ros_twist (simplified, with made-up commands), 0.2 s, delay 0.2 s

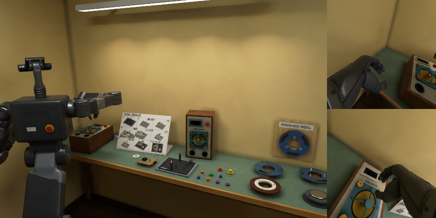R 536 -170 229, 0 0 -100, 84 -53 0, 31, tips 15 24 124, 24 69 125, 6 70 125, -10 40 66, -21 39 60. L 403 131 221, 25 -66 -71, -94 -35 0, 29, tips 15 -25 124, 24 -68 125, 6 -69 126, -10 -40 66, -21 -39 60. Base. Camera -1505 -610 836, 96 -7 -26, -8 -100 -2

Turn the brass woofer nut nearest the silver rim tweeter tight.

right_twist: {linear: {x: 0.038, y: 0.068, z: -0.078}, angular: {x: 0.00, y: -0.03, z: 0.59}}
right_gripper: {position: 0.031}
right_thumb: {thumb_x: 0.000, thumb_y: 0.000, thumb_z: 0.000}
right_index: {index_x: 0.000, index_y: 0.000, index_z: 0.000}
right_middle: {middle_x: 0.000, middle_y: 0.000, middle_z: 0.000}
right_ring: {ring_x: 0.000, ring_y: 0.000, ring_z: 0.000}
right_little: {little_x: 0.000, little_y: 0.000, little_z: 0.000}
left_twist: {linear: {x: 0.000, y: 0.002, z: 0.000}, angular: {x: 0.00, y: 0.00, z: 0.00}}
left_gripper: {position: 0.029}
left_thumb: {thumb_x: 0.000, thumb_y: 0.000, thumb_z: 0.000}
left_index: {index_x: 0.000, index_y: 0.000, index_z: 0.000}
left_middle: {middle_x: 0.000, middle_y: 0.000, middle_z: 0.000}
left_ring: {ring_x: 0.000, ring_y: 0.000, ring_z: 0.000}
left_little: {little_x: 0.000, little_y: 0.000, little_z: 0.000}
cmd_vel: {linear: {x: 0.000, y: 0.000}, angular: {z: 0.00}}
